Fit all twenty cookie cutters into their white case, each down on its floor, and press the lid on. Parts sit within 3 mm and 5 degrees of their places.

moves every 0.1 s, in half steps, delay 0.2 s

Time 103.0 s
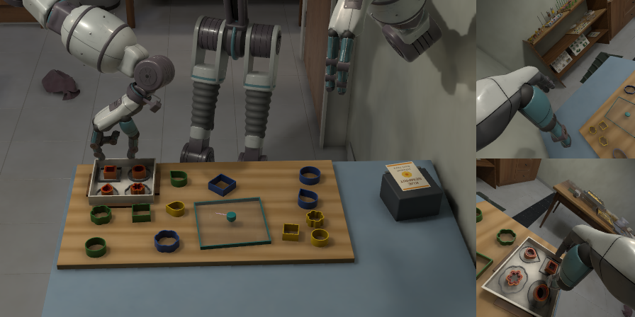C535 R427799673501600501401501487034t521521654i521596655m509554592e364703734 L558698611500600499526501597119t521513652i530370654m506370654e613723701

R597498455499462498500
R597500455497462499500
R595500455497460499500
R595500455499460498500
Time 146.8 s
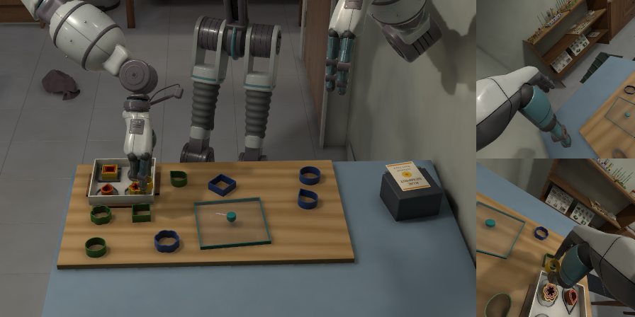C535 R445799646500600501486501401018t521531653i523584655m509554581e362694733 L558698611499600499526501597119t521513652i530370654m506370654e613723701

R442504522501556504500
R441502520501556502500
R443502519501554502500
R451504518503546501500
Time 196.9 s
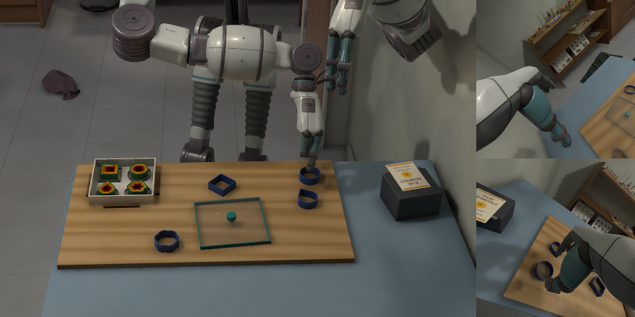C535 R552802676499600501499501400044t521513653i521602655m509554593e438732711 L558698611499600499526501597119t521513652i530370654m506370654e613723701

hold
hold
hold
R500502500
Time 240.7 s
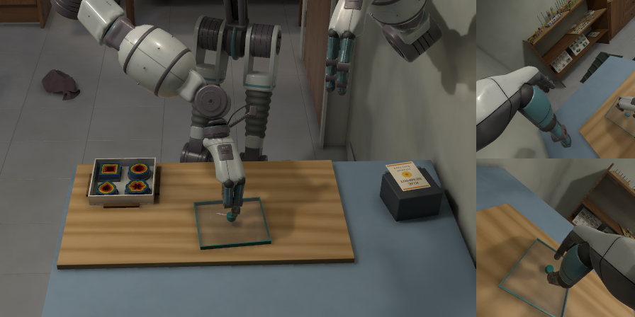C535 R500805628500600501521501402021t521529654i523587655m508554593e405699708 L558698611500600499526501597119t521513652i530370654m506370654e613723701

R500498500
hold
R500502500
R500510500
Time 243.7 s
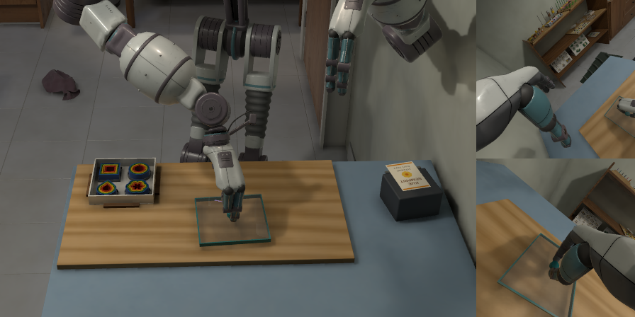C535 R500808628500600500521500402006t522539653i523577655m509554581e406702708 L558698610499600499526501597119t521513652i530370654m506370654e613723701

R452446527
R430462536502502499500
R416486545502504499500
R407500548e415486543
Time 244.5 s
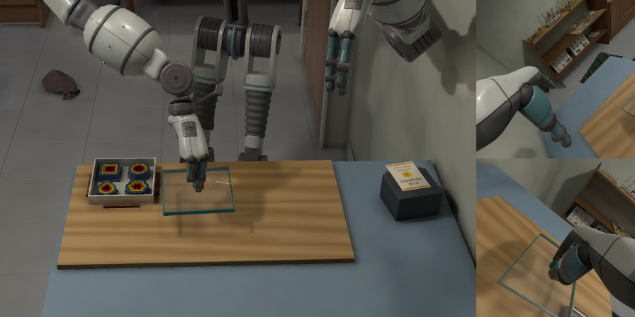C535 R476796641500600500518500402007t522539653i524576655m509555579e380691719 L558698611499600499526501597119t521513652i530370654m506370654e613723701

R408500548502504499500
R408502548e431486563
R408500548501504502500e434484567
R408500548e435486570
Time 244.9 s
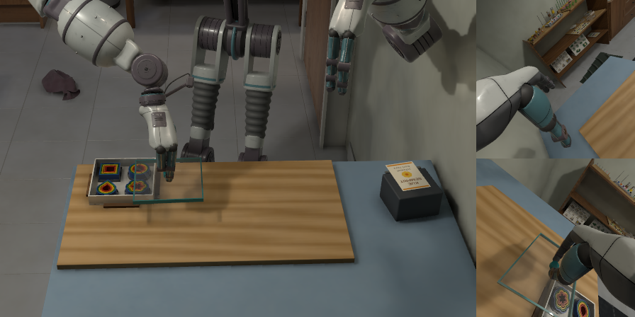C535 R458796651501600500516500401007t522539653i524576655m509555579e364690731 L558698611499600499526501597119t521513652i530370654m506370654e613723701

R411502549502504499500e438488572
R424502543
R439500533
R458512520
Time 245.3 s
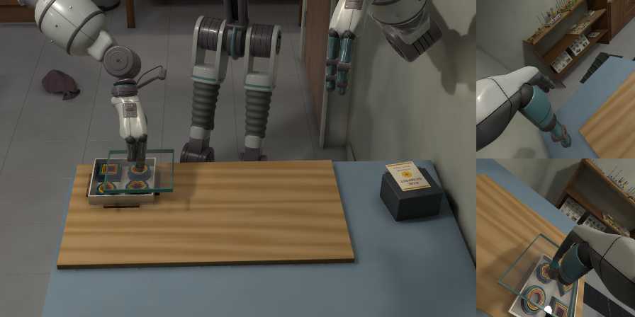C535 R439796661500600500513500401007t522539653i524576655m509555579e350688746 L558698611499600499526501597119t521513652i530370654m506370654e613723701

R477526512501502502500
R491534505
R496532501
R498520501
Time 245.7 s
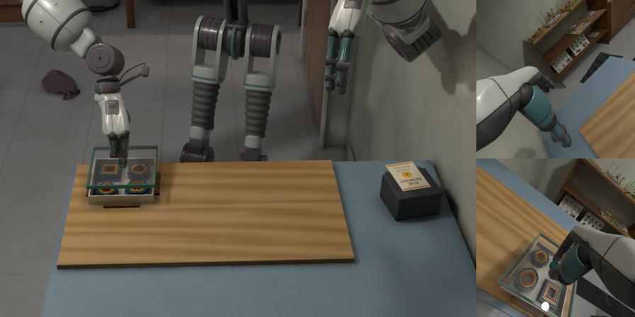C535 R429799667501600500512500401007t522539653i524576655m509555579e344688754 L558698611499600499526501597119t521513652i530370654m506370654e613723701

hold
R500500500
hold
hold
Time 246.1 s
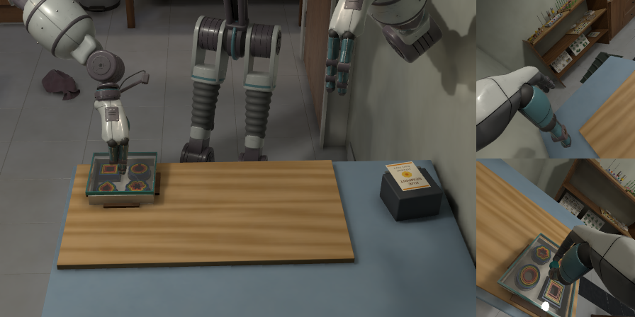C535 R429803667500600500512500401007t522539653i524576655m509555579e345691754 L558698610499600499526501597119t521513652i530370654m506370654e613723701

hold
hold
R500502500500498500500
R501504502
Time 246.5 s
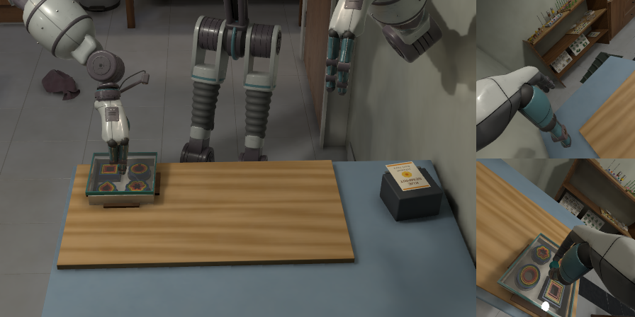C535 R429803667500600500512500401007t522539653i524576655m509555579e345692754 L558698610499600499526501597119t521513652i530370654m506370654e613723701

R501504502500498500500
R500504500
R499506498
R500508500
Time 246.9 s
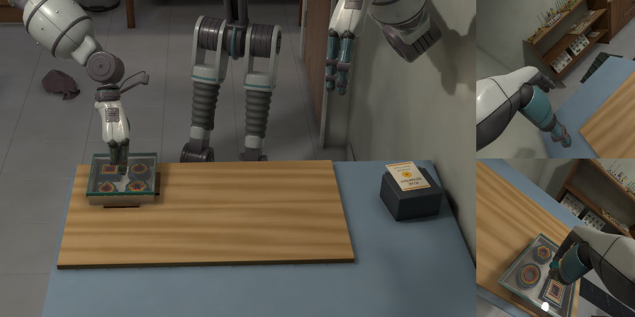C535 R429804667500600500513500401007t522539653i524576655m509555579e345692754 L558698611499600499526501597119t521513652i530370654m506370654e613723701

R500506500
R500506500
R502506499
R500506500
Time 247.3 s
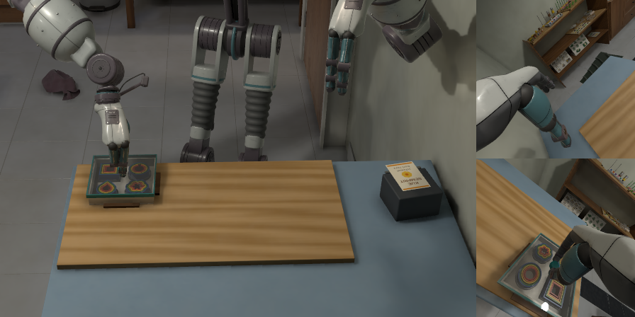C535 R429805667500600500513500401007t522539653i524576655m509555579e345693754 L558698611499600499526501597119t521513652i530370654m506370654e613723701

R500506500
R500506500
R500506500
R500506500
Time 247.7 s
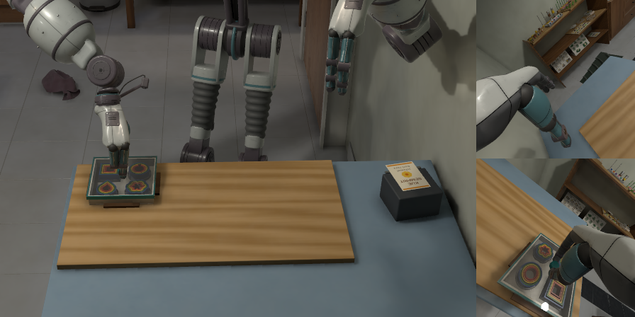C535 R429807667500600500513500401007t522539653i524576655m509555579e345694754 L558698611499600499526501597119t521513652i530370654m506370654e613723701

hold
R500500500
hold
hold
hold
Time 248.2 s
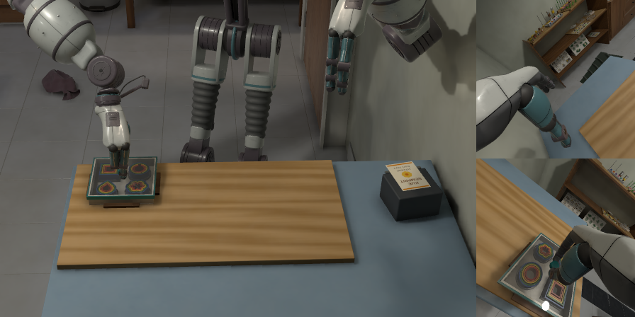C535 R429807667500600500513500401007t522539653i524576655m509555579e345694754 L558698611499600499526501597119t521513652i530370654m506370654e613723701

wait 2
R500504500
R500508500
R500512500
R500516500
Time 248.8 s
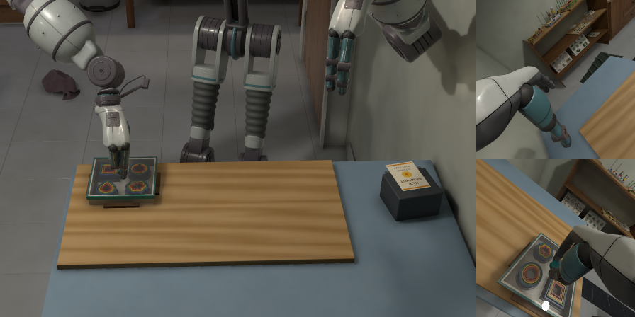C535 R429807667500600500513500401007t522539653i524576655m509555579e345694754 L558698611499600499526501597119t521513652i530370654m506370654e613723701

R500518500500500500500
R498522501
R498526501
R498530501
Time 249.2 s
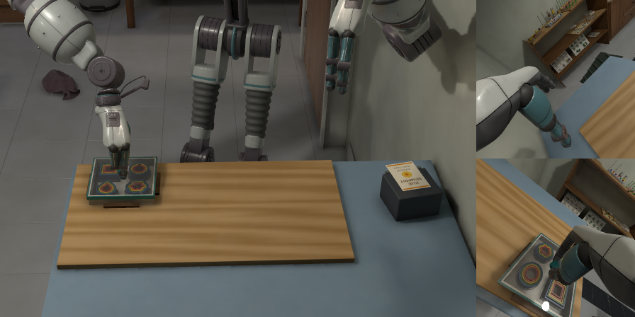C535 R429807667500600500513500401006t522539653i524576654m509555579e345695754 L558698611499600499526501597119t521513652i530370654m506370654e613723701

R498534501500500500500
R500536500
hold
hold
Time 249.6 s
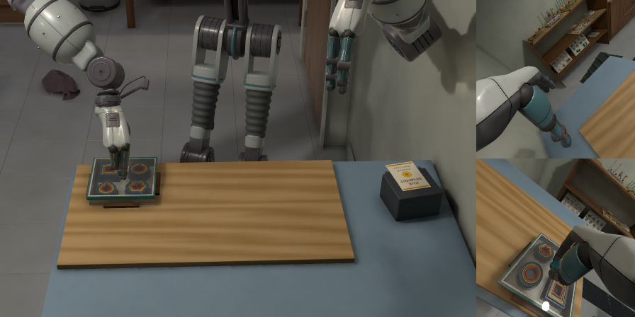C535 R429807667500600500513500401007t521538653i524576654m509555579e346695754 L558698611499600499526501597119t521513652i530370654m506370654e613723701

hold
hold
R498526501t501513497i502488497m500501499
R498516501t501505499i501496499m500501500
R498506501t500499500i500501500m500499500
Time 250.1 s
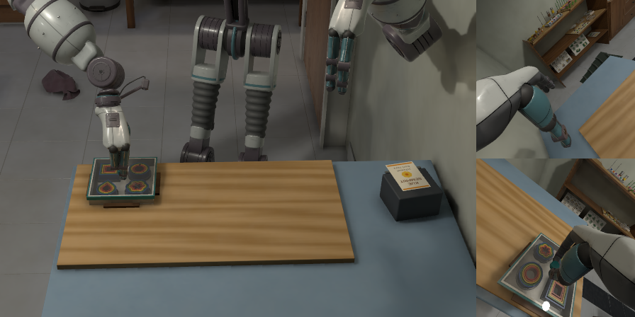C535 R429807667500600500513500401007t521538653i524576654m509555579e346695753 L558698611499600499526501597119t521513652i530370654m506370654e613723701

R500498500m500499501
R500494500t500499500
R500488500t500499500i500501500
R501470502t500498500i499503500
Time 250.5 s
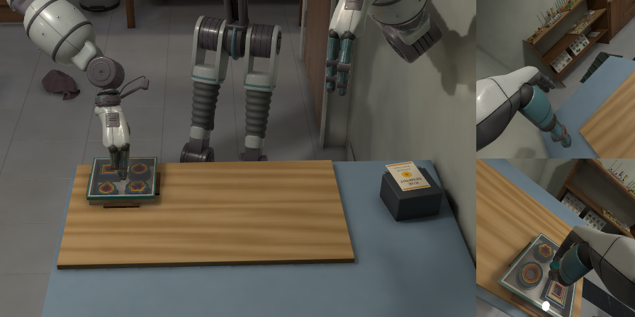C535 R429807667500600500513500401009t521537653i524578655m509555579e345695754 L558698610499600499526501597119t521513652i530370654m506370654e613723701

R501448502t500493500i499507500m500500502
R498426501t500490500i498510500m500497505e490446508
R498414501t500489500i498512500m500499509e491438510
R501412502t500493500i499508500m500500508e491440511
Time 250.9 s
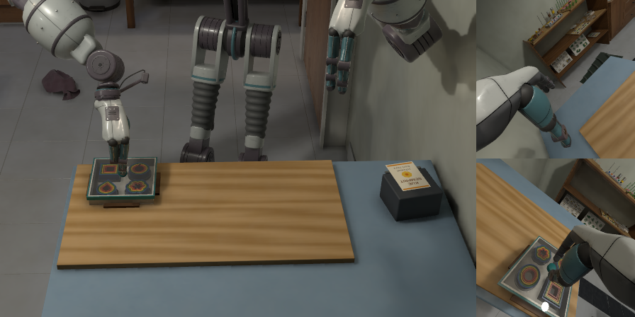C535 R429801667500600499513499401014t521533653i523581655m509555580e344691755 L558697611499600499526501597119t521513652i530370654m506370654e613723701

R503418501m500502507e493446511
R501440502
R500458500m500501503
R498480501
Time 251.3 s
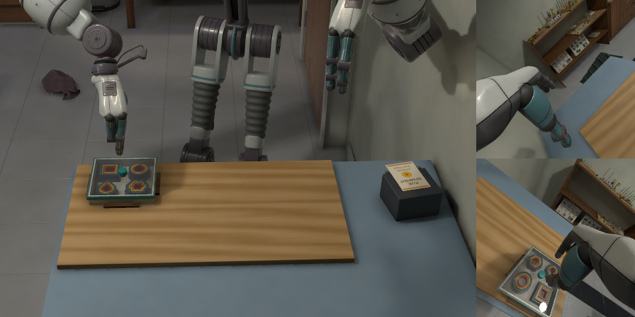C535 R429783667500600499513499401030t521523653i522593655m509554590e342679758 L558697611499600499526501597119t521513652i530370654m506370654e613723701

R500494500
hold
hold
hold
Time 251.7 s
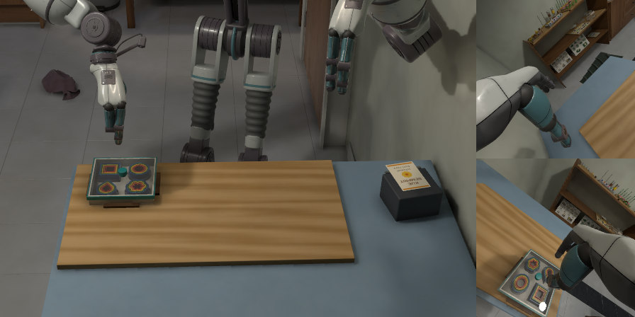C535 R429777667500600499513499401031t521523653i522593655m509554593e341676759 L558697611499600499526501597119t521513652i530370654m506370654e613723701

hold
hold
R500504500
hold
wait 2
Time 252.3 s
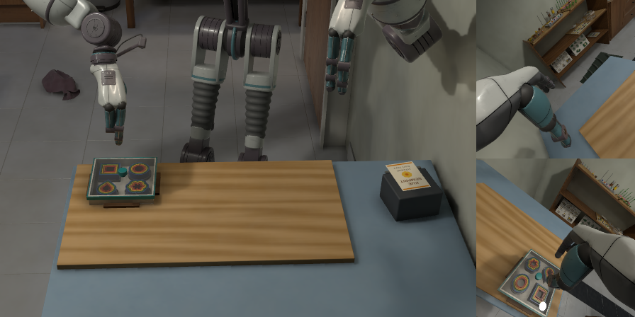C535 R429777667500600499513499401031t521523653i522593655m509555593e341676759 L558697611499600499526501597119t521513652i530370654m506370654e613723701

hold
hold
hold
hold
